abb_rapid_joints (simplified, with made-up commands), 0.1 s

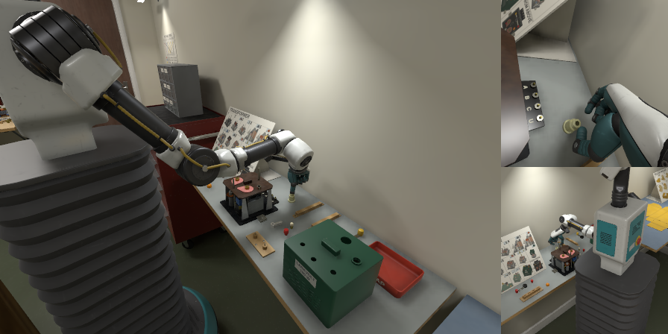R joints 31 11 63 35 -66 -45, 578 -264 852, 0 0 -100, 82 57 0, 14, tips 17 27 106, 17 67 108, 6 44 74, -10 40 66, -21 39 59. Torso joints 455. Base. Camera -36 -743 1333, 58 69 -44, 76 -65 -3
MoveAbsJ [30.6,11.3,63.0,34.9,-66.2,-44.7], v10, fine, tool0;
g_MoveTo 13.6;
Set_thumb [17.3,26.6,106.5];
Set_index [17.5,66.9,107.9];
Set_middle [6.1,43.7,73.8];
Set_ring [-10.2,39.8,66.4];
Set_little [-21.2,39.2,59.3];
Set_torso [455.4];
Set_base [0.0,0.0,0.0];

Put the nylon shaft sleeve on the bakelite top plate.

MoveAbsJ [30.5,11.3,62.0,35.1,-65.4,-45.3], v40, fine, tool0;
g_MoveTo 13.5;
Set_thumb [17.0,27.3,106.5];
Set_index [17.4,66.8,107.8];
Set_middle [6.1,43.8,73.6];
Set_little [-21.6,39.5,59.1];
